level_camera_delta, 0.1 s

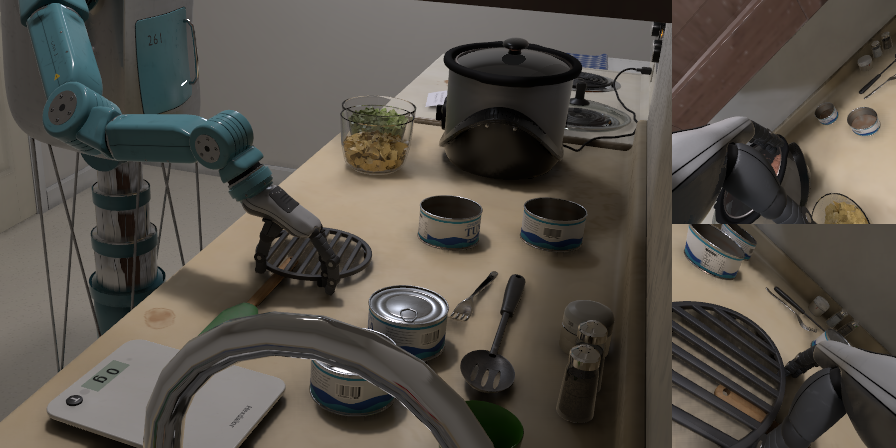R -39 556 1077, 1 100 3, 93 0 -38, 94, tips 16 -8 123, 21 94 127, 4 106 125. L 87 193 1533, 0 100 0, -95 0 33, 96, tips 15 12 123, 21 -106 124, 4 -106 125. Camera 573, 2 40 92, 100 -4 0

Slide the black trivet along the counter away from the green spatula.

R516500527506497498499t501500500i500499500m500500500 L501500500
